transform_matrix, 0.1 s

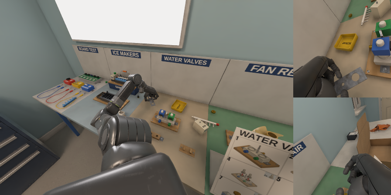R 606 57 334, 49 66 -57, 80 -60 0, 19, tips 17 23 106, 17 71 108, 6 43 74, -10 40 66, -21 39 59. L 230 635 86, 0 1 -100, -100 4 0, 16, tips 17 -25 107, 18 -67 108, 6 -45 63, -10 -41 57, -22 -41 52. Base. Head 72 38. Camera 36 86 578, 22 75 -62, 95 -30 -4
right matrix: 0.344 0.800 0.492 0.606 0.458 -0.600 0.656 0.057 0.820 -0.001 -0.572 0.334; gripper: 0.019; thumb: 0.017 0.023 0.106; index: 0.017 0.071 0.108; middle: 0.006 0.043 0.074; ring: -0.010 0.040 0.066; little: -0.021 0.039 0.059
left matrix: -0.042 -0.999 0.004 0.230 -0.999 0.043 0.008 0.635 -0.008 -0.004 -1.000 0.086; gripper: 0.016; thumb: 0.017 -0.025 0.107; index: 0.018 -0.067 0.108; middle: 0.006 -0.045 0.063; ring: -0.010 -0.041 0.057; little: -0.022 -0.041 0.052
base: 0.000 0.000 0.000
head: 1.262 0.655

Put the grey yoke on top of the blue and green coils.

right ring: -0.010 0.041 0.066
left matrix: 0.235 -0.972 0.001 0.247 -0.972 -0.235 0.000 0.586 0.000 -0.001 -1.000 0.101; gripper: 0.001; thumb: 0.017 -0.034 0.104; index: 0.019 -0.057 0.104; middle: 0.006 -0.045 0.062; ring: -0.011 -0.042 0.056; little: -0.021 -0.042 0.051
head: 1.261 0.655
